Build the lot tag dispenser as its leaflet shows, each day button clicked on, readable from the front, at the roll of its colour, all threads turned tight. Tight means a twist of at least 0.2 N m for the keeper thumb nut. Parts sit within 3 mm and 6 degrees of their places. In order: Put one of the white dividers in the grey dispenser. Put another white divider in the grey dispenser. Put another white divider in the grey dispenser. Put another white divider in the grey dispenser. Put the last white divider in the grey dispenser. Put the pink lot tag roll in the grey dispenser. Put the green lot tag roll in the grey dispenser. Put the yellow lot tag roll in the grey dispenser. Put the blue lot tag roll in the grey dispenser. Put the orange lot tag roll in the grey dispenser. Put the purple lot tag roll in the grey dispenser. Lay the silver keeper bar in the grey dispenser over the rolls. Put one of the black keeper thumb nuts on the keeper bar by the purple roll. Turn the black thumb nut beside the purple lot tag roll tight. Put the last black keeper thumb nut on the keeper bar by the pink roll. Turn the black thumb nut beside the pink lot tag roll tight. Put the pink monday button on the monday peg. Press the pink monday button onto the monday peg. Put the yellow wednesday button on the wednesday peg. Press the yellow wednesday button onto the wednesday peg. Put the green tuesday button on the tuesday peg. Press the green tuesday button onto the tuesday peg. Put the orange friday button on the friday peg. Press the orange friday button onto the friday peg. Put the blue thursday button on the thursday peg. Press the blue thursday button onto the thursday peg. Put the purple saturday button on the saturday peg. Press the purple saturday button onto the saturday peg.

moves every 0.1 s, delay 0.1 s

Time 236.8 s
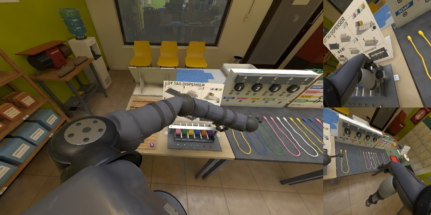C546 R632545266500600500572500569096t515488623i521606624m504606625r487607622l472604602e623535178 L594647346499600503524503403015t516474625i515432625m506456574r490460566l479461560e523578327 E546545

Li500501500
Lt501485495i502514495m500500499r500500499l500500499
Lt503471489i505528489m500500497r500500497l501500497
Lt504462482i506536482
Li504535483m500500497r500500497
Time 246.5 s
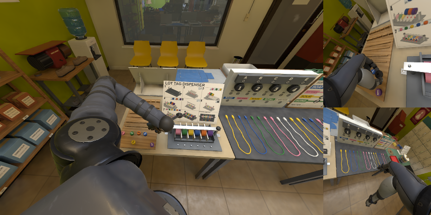C546 R632545266500600500572500569096t515488623i521606624m504606625r487607622l472604602e623535178 L497647344499600500555500417011t515471624i515434626m507456566r490460559l479460553e442570350 E546545

L541484513500507499500m500499498r499499499l500499499
L536491512500506499500e526497505
L526500509500504500500e521497504
L513509504501502500500r500498499e513503501
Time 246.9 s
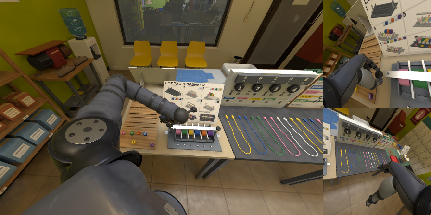C546 R632545266500600500572500569096t515488623i521606624m504606625r487607622l472604602e623535178 L514640350500600499547500411012t515471624i515434626m507456563r490459557l478459552e454569353 E546545

L504510501
L500506500
L500501501500500499500
L500500500
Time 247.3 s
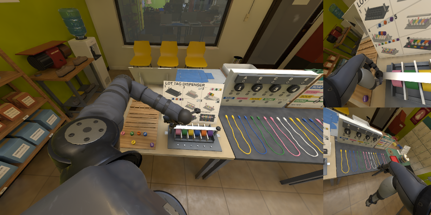C546 R632545266500600500572500569096t515488623i521606624m504606625r487607622l472604602e623535178 L518644351499600500545500411012t515471624i515434626m507455563r490457556l478459551e458571353 E546545

hold
Ll501501501
hold
hold
hold
Ll501501501
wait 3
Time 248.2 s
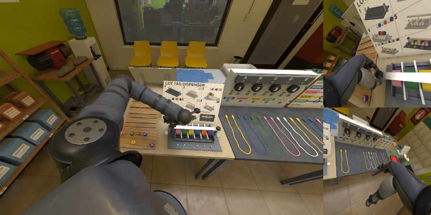C546 R632545266500600500572500569096t515488623i521606624m504606625r487607622l472604602e623535178 L518644351500600500545500411012t515471624i515434626m507455563r490457556l479460553e458571353 E546545

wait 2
L500501500
L500502500
L499504500
L499504499
L500504499
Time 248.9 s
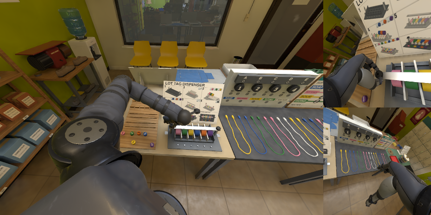C546 R632545266500600500572500569096t515488623i521606624m504606625r487607622l472604602e623535178 L518645351500600500545500411012t515471624i515434626m507455563r490457556l479460553e458571353 E546545

L500504500
L500504500
hold
hold
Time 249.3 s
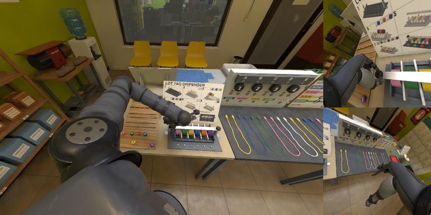C546 R632545266500600500572500569096t515488623i521606624m504606625r487607622l472604602e623535178 L518646351500600500545500411011t515471624i515434626m507455563r490457556l479460553e458572353 E546545

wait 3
L500500500500523500500
L500501500500546500500e466485498
L499500500500555500500
L499500500500552500500
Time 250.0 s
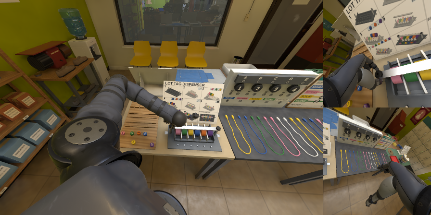C546 R632545266500600500572500569096t515488623i521606624m504606625r487607622l472604602e623535178 L518646351500600500514500401011t515471624i515434626m507455563r490457556l479460553e451569352 E546545

L500500500500534500500
hold
hold
hold
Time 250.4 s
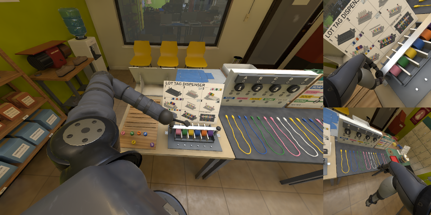C546 R632545266500600500572500569096t515488623i521606624m504606625r487607622l472604602e623535178 L518646351499600500465500406012t516471624i515434626m507455563r490457556l479460553e439565350 E546545

Lt500493498i501507498l500501501
Lt500498500i500503500l500500501
Lt500501500i500499500l500499500
Lt500502500i500498500l500499500
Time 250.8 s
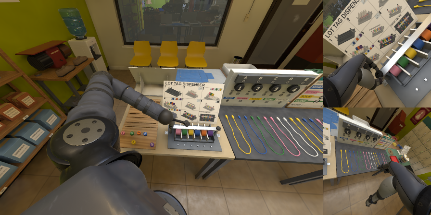C546 R632545266500600500572500569096t515488623i521606624m504606625r487607622l472604602e623535178 L518646351499600500465500406014t516472624i515433626m507455563r490457556l478460553e439565350 E546545

Lt500503500i500497500
Lt500503500i500497500
hold
Lt500502500m500501505r500502503l501501502
L498500500m500502507r500501503l501502503
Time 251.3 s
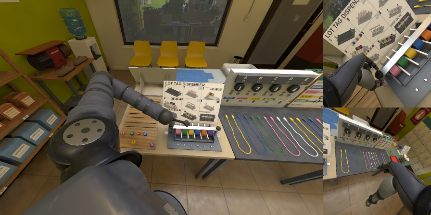C546 R632545266500600500572500569096t515488623i521606624m504606625r487607622l472604602e623535178 L518646351499600500465500406018t515475624i515429626m507455563r490457556l478460553e439565350 E546545

L490500503m500501509r500502506l501501505
L483500505m500500503r500501503
L484499495m500500502l500499503
L491499485500499500500m500500502r500500502
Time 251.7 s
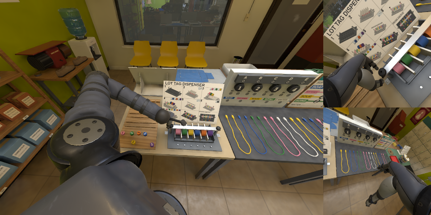C546 R632545266500600500572500569096t515488623i521606624m504606625r487607622l472604602e623535178 L513646352499600500465500406018t515476624i515429626m507457571r490459561l479461558e434564348 E546545

L502500487500498500500e508500504
L512501495r500500502l500500501
L518500498500499500500m499499502r500500502
L520500494500499500500i502504499r500500502
